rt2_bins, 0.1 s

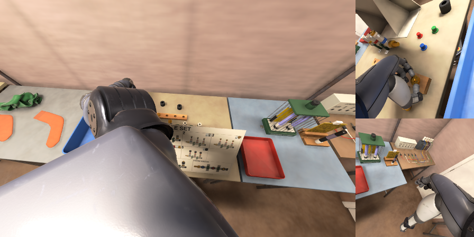R 476 -353 537, 0 0 -100, 100 0 0, 96, tips 15 -12 123, 21 106 124, 4 106 125, -13 107 122, -28 104 102. L 145 606 25, 0 0 -100, -17 99 0, 10, tips 18 -29 106, 18 -64 108, 7 -44 68, -10 -40 60, -21 -39 54. Base. Head 57 58. Camera 88 58 735, 29 44 -85, 83 -55 0

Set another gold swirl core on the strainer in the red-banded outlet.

0 128 128 128 128 128 128 0 128 128 128 128 128 128 128 128 128 128 128 128 128 128 128 132 121 140 128 128 130 255 128 128 128 128 128 128 128 128 126 128 127 127 128 128 127 128 128 128 128 128
